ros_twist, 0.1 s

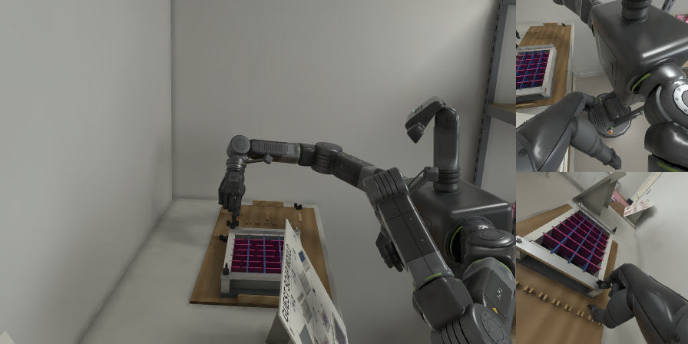R 499 -427 101, 1 1 -100, 29 96 1, 25, tips 15 21 124, 13 77 126, 7 44 74, -10 40 66, -21 39 60. L 195 197 201, -51 28 -81, 5 95 30, 96, tips 15 12 123, 21 -106 124, 4 -106 125, -13 -107 122, -28 -104 102. Base. Camera 730 1138 659, -18 -95 -25, -98 18 4

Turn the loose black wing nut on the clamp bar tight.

right_twist: {linear: {x: -0.017, y: 0.065, z: 0.005}, angular: {x: 0.00, y: 0.00, z: 0.00}}
right_gripper: {position: 0.021}
right_thumb: {thumb_x: 0.000, thumb_y: 0.000, thumb_z: 0.000}
right_index: {index_x: 0.005, index_y: -0.018, index_z: 0.000}
right_middle: {middle_x: 0.000, middle_y: 0.000, middle_z: 0.000}
right_ring: {ring_x: 0.000, ring_y: 0.000, ring_z: 0.000}
right_little: {little_x: 0.000, little_y: 0.000, little_z: 0.000}
left_twist: {linear: {x: -0.003, y: 0.000, z: 0.001}, angular: {x: 0.00, y: 0.00, z: 0.00}}
left_gripper: {position: 0.096}
left_thumb: {thumb_x: 0.000, thumb_y: 0.000, thumb_z: 0.000}
left_index: {index_x: 0.000, index_y: 0.000, index_z: 0.000}
left_middle: {middle_x: 0.000, middle_y: 0.000, middle_z: 0.000}
left_ring: {ring_x: 0.000, ring_y: 0.000, ring_z: 0.000}
left_little: {little_x: 0.000, little_y: 0.000, little_z: 0.000}
cmd_vel: {linear: {x: 0.000, y: 0.000}, angular: {z: 0.00}}
